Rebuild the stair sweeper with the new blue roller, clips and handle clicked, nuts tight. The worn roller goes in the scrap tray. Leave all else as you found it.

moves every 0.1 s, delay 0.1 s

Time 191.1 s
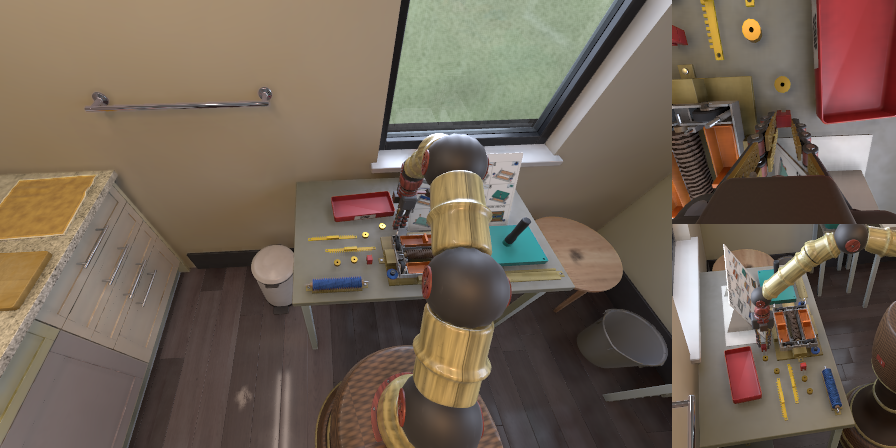C553 R564728424500600500494500600022e554587347

hold
hold
hold
hold
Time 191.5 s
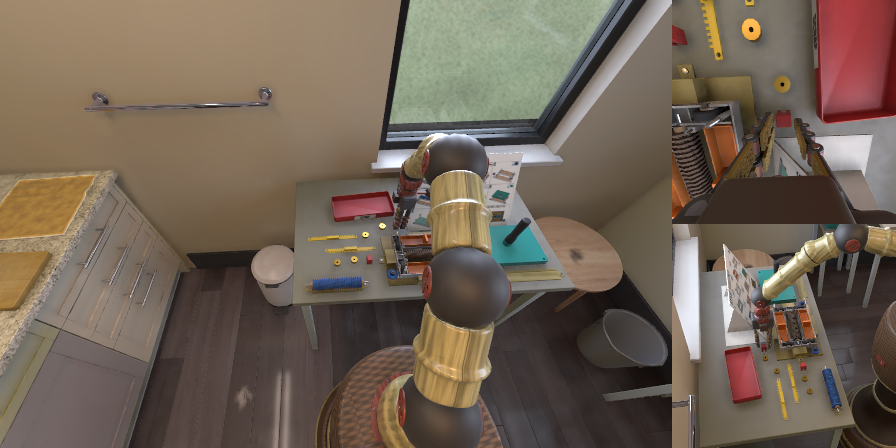C553 R564728424500600500494500600033e554587347

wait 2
R500491498500500500508
R500481497
R501468496
R502459492
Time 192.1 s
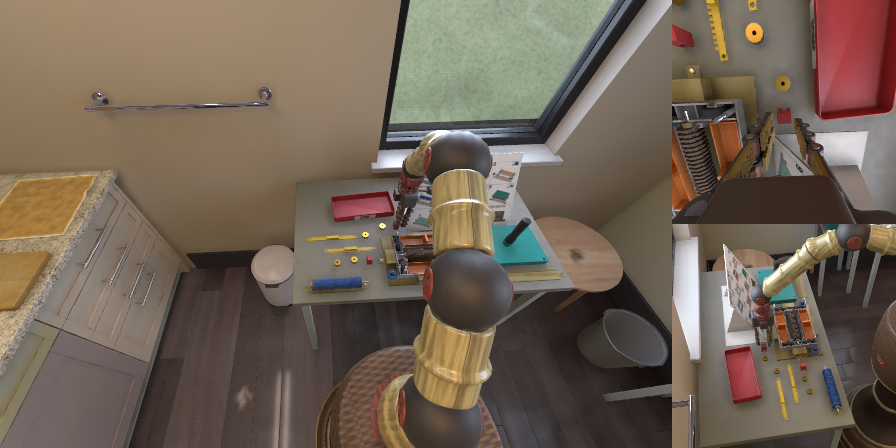C553 R564721423500600500494500600034e554582344

R507457483
R512464472
R518481462500500500500
R523497457
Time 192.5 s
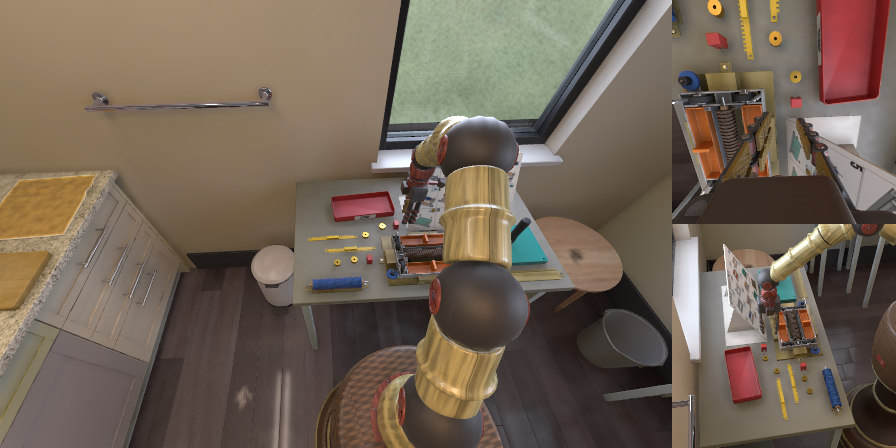C553 R570707413500600501494499600041e556569334

R527507456
R532507460
R535508464
R536508468
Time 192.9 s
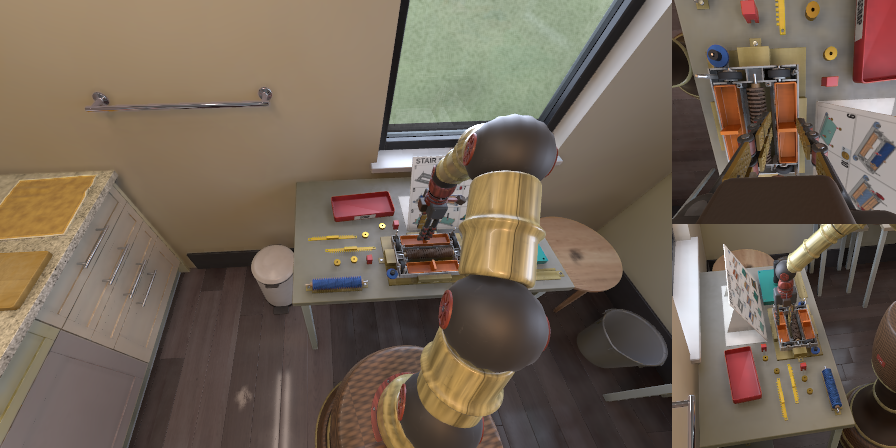C553 R583711397499600501494499600041e563565327

R531509474499500499500
R524509481
R514510488
R506508494
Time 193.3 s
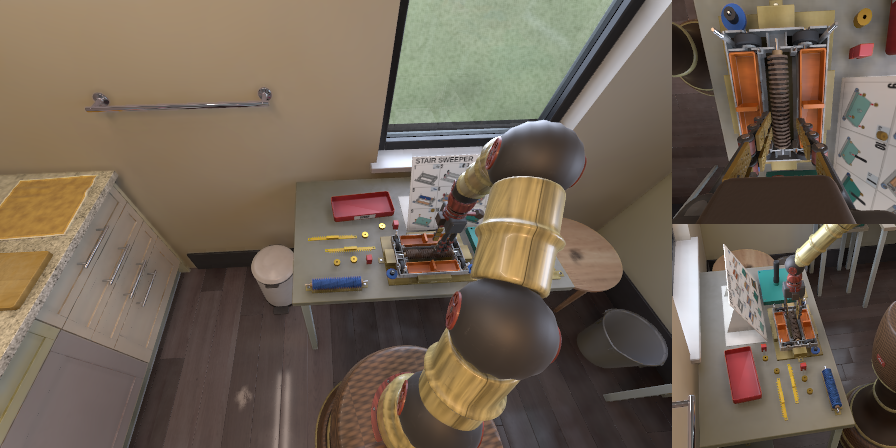C553 R593716388499600500494500600041e569566325

R502504497
hold
hold
hold
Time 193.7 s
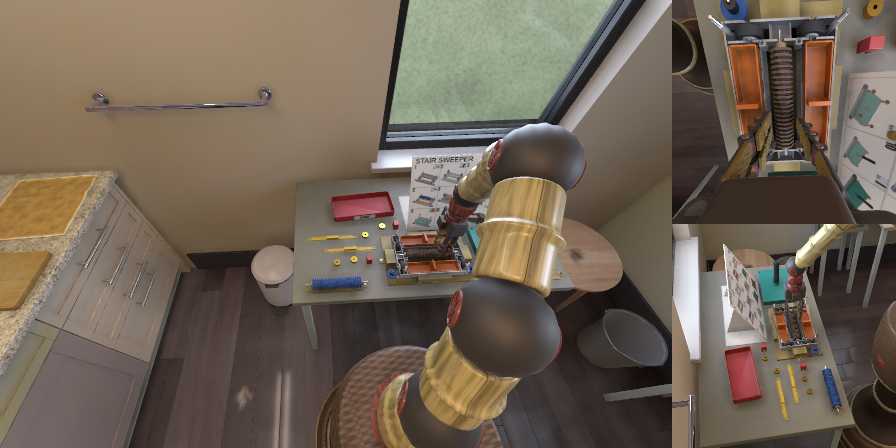C553 R594717388500600500494500600041e569567325

hold
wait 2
R499503499
R499509499
R500513499
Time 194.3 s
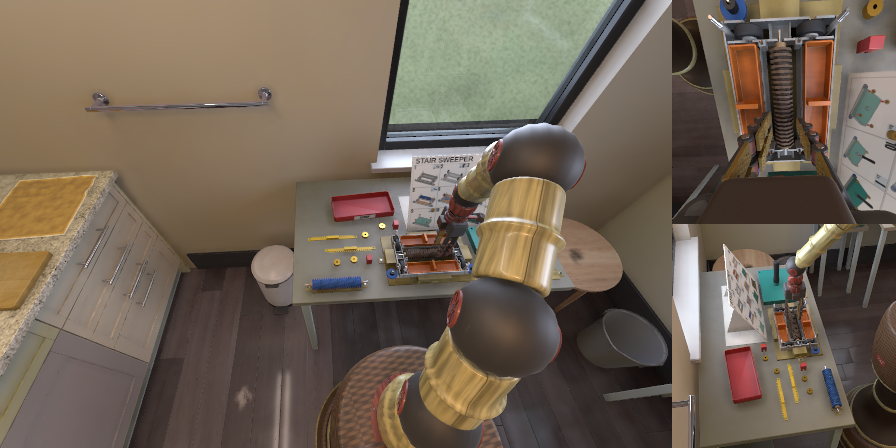C553 R594718388500600500494500600041e570568326

R500513499500500500487
R499510498
R499506499
R499503499
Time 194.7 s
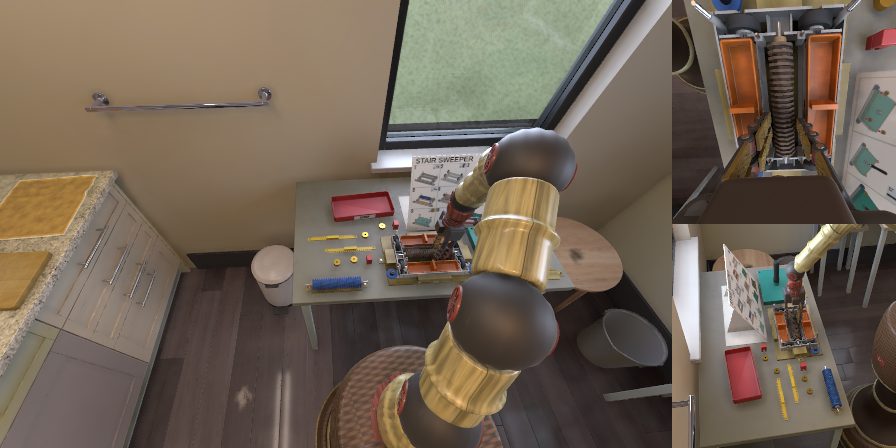C553 R594724388500600499494501600040e570571328

hold
hold
hold
hold
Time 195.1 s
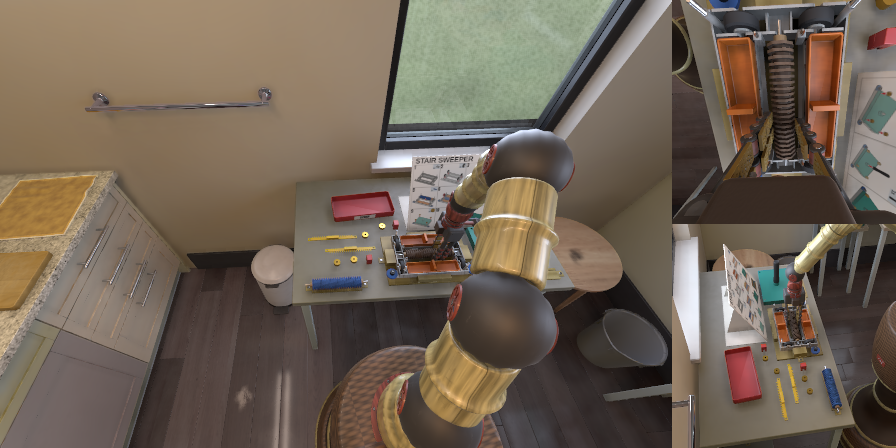C553 R594725388500600500494500600035e571572329

R500490499501500500490
R500480499
R499470499
R498464498499499500500
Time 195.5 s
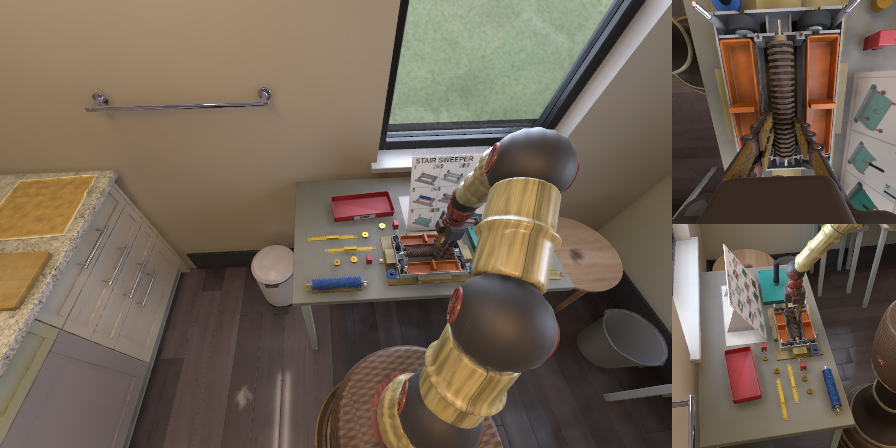C553 R594720388500600501494499600035e569567325

R497454500
R494446502
R489445505500499500500
R482448508
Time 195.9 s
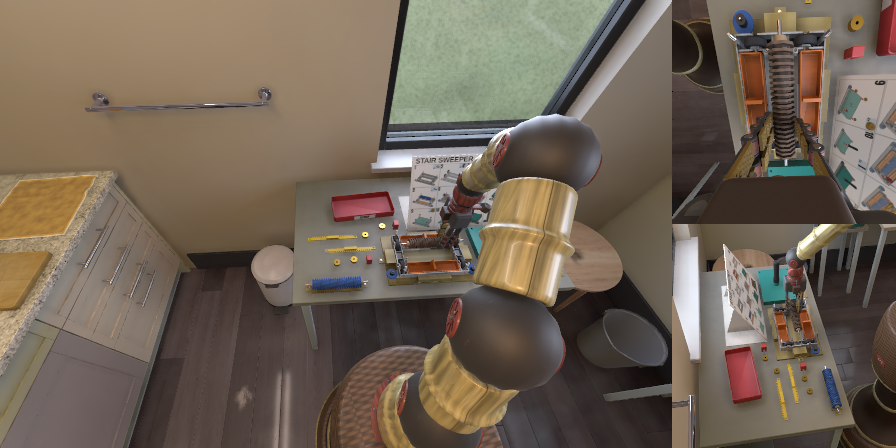C553 R592700389500600500493500600034e564556316

R471458514
R461471520
R455491524500499501500
R453507526500498501500
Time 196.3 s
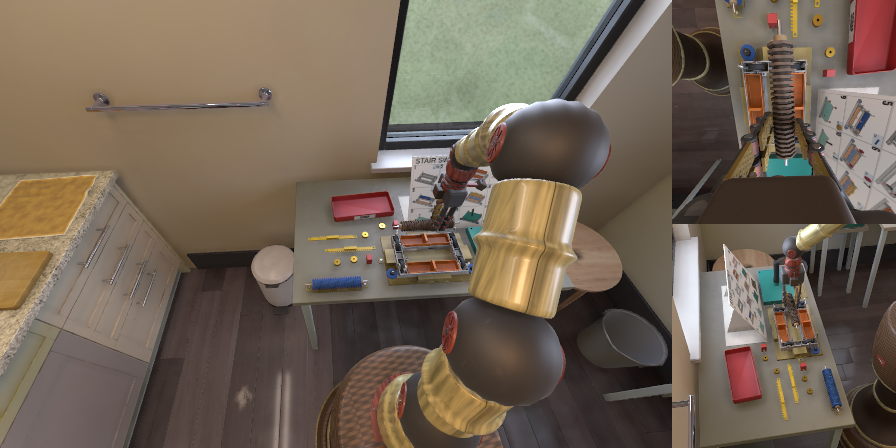C553 R579685396501600500492500600034e556552316

R455516527
R457517530
R460518533
R463518536501499501500
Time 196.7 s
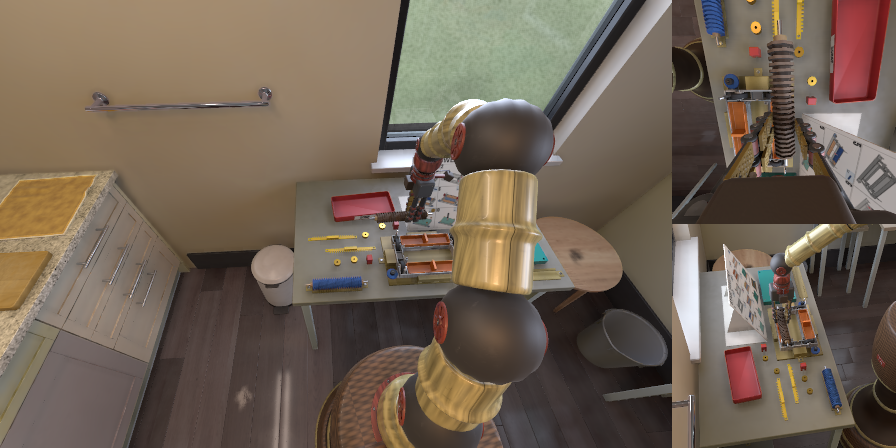C553 R561692408500600499491501600034e550560327

R467518539
R470518542501499500500
R474518545
R477518546
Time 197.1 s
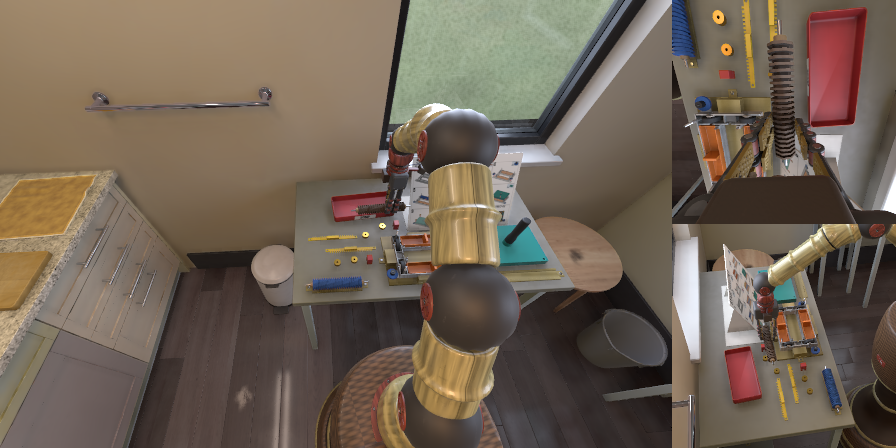C553 R547700426501600499489501599034e544574341

R479519545502499501500
R481520543
R485521534
R489522524501499500500
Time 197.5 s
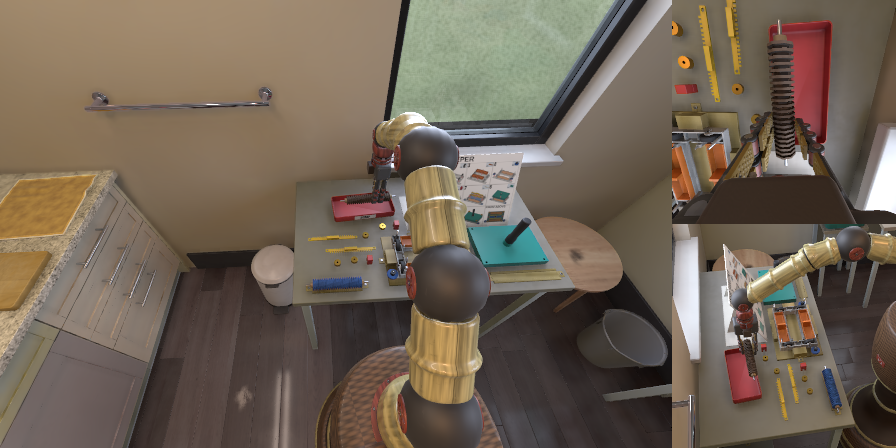C553 R538709445500600499488501599034e540591353

R494518513
R498512505501499500500
hold
R501499499
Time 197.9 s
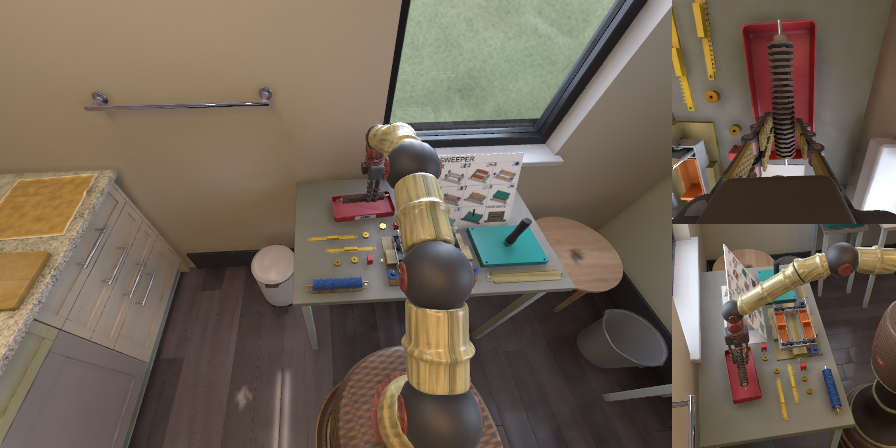C553 R536717450501600499487501599034e539598356

hold
R500499499
hold
hold
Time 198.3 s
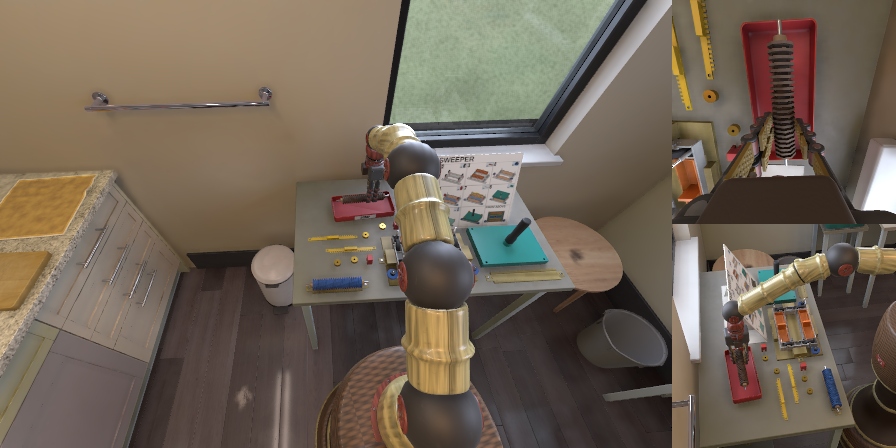C553 R536717450500600500487500599034e539598357

hold
hold
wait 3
R500505498
R501512498500499501500
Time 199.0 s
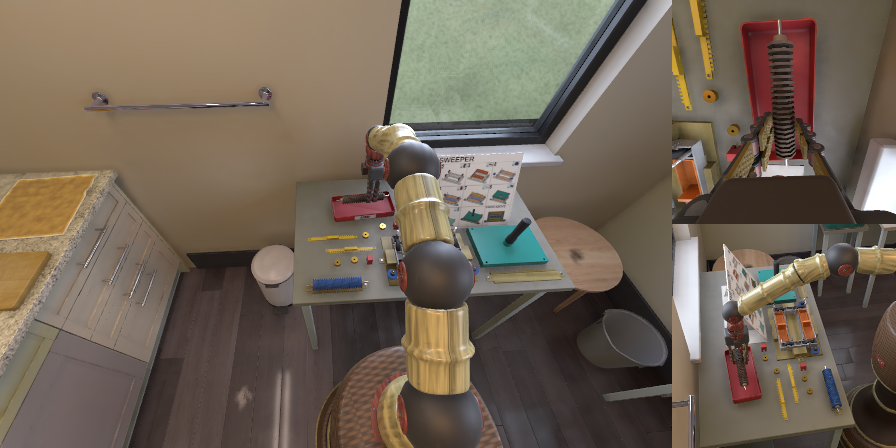C553 R536718450500600500487500599034e539598357

R501518498
R500517499501500500500
R500514499
R499509498
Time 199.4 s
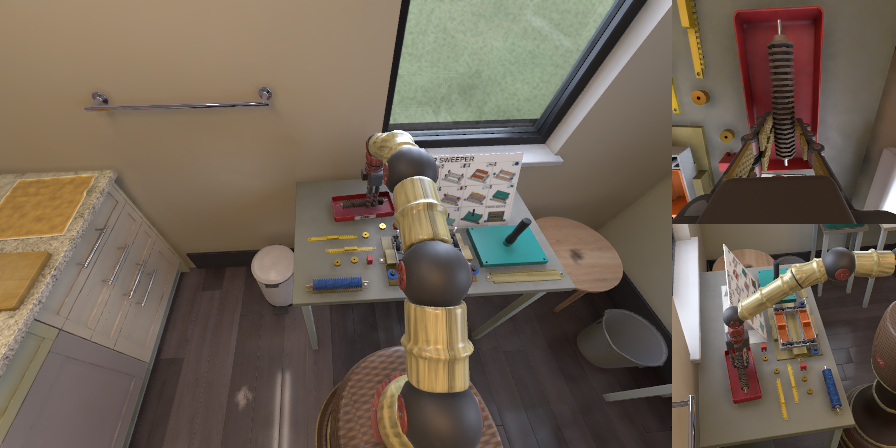C553 R536726450500600500486500599034e539603358

R500503498
hold
R500497499
hold
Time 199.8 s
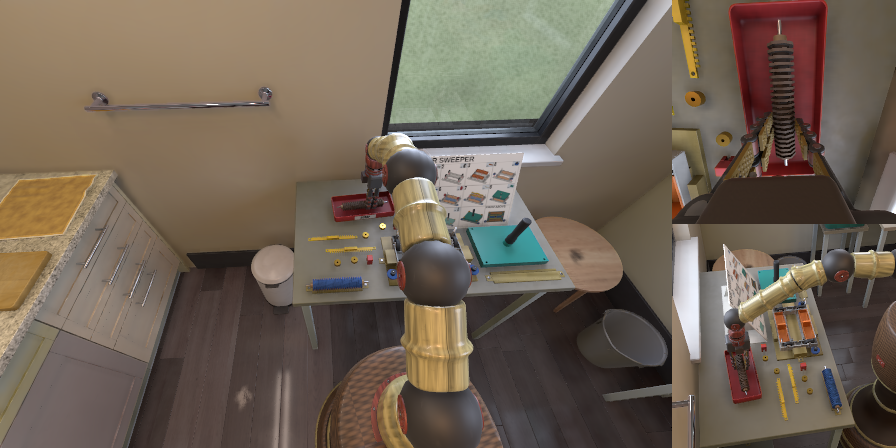C553 R537727450500600500486500599034e539604359

hold
R499500499
R500502498
R500503498
R500503499
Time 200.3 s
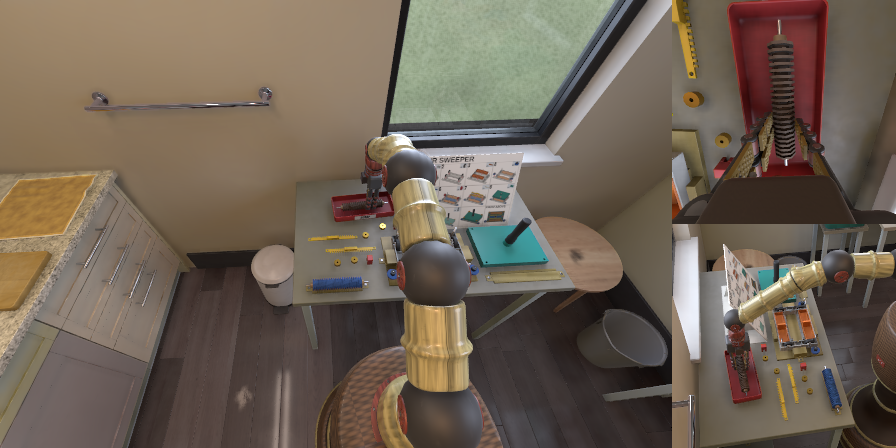C553 R537729450500600500486500599034e539605359

R500502499
R500498498
hold
hold
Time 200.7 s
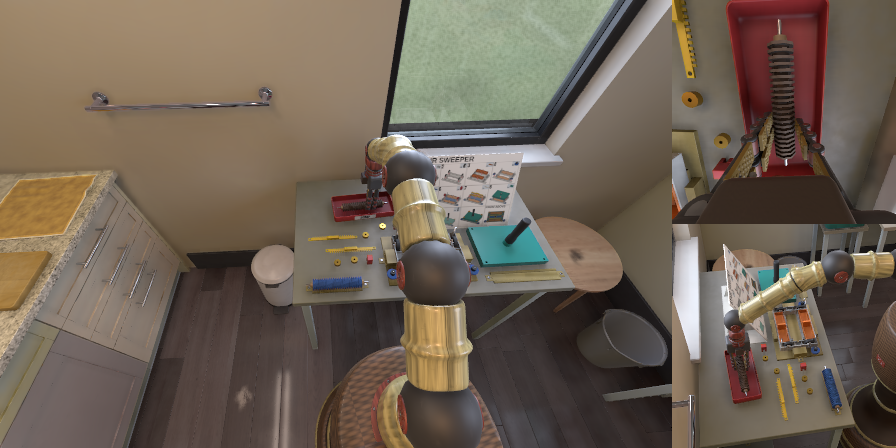C553 R537729450500600500486500599034e539605359

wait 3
R499498499500500500511
hold
hold
R500498498
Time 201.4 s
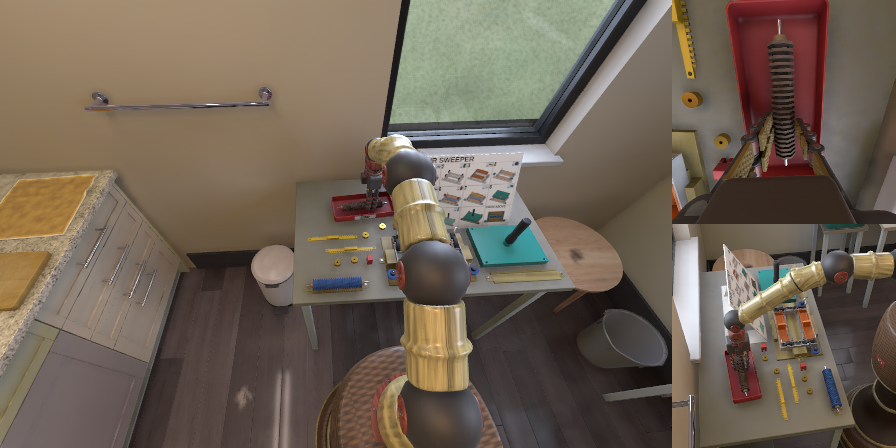C553 R536729450500600500486500599034e539605359

hold
hold
hold
hold
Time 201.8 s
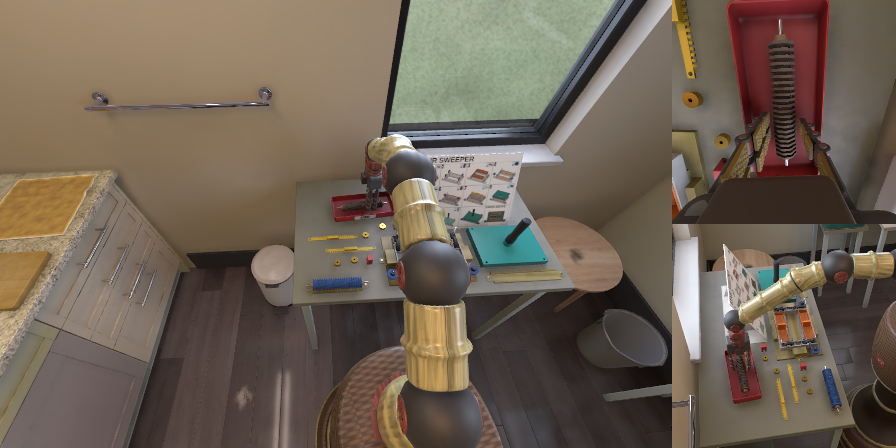C553 R536729450500600500486500599046e539605359

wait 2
R500490499
R500481498500500500508
R499471496
R497468491
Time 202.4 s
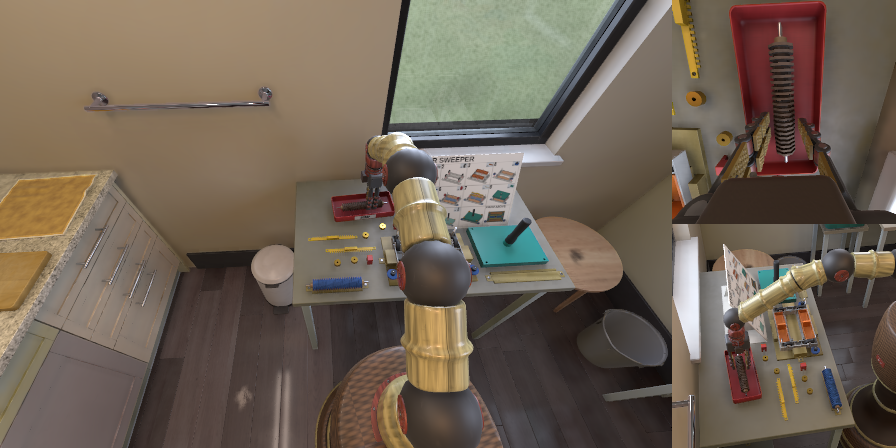C553 R537724450500600500486500599046e539600357

R493468478500501500500
R489473464
R486482454500501500500
R484491450
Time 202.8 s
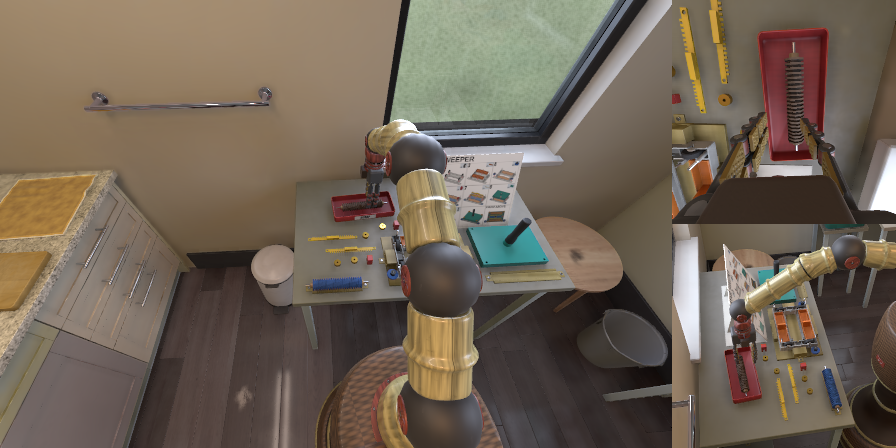C553 R533712439500600501487499599054e537583347

R484498449499501500500
R485501450
R485502450499501500500
R485502450
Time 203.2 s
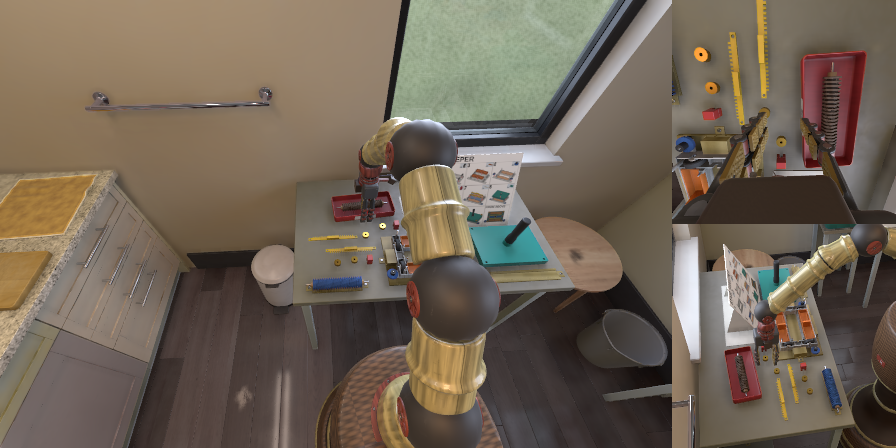C553 R527712418500600501489499599054e534572337

R485502450499501500500
R486502449
R486501449499501501500
R485501450
